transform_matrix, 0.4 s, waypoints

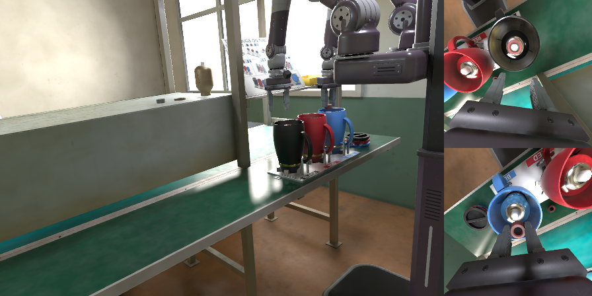R 367 -168 984, 4 -1 -100, 34 94 0, 30. L 409 124 1010, -1 1 -100, 59 81 0, 52. Base. Camera -418 1100 1197, 75 -61 -25, -64 -76 -9
right matrix: -0.940 0.338 0.038 0.367 0.338 0.941 -0.014 -0.168 -0.041 -0.001 -0.999 0.984; gripper: 0.030
left matrix: -0.811 0.585 -0.011 0.409 0.585 0.811 0.006 0.124 0.012 -0.002 -1.000 1.010; gripper: 0.052
base: 0.000 0.000 0.000

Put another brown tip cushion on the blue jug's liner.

right matrix: -0.941 0.338 0.038 0.358 0.337 0.941 -0.014 -0.166 -0.041 -0.001 -0.999 0.980; gripper: 0.029
left matrix: -0.811 0.586 -0.011 0.409 0.586 0.811 0.005 0.124 0.012 -0.002 -1.000 1.010
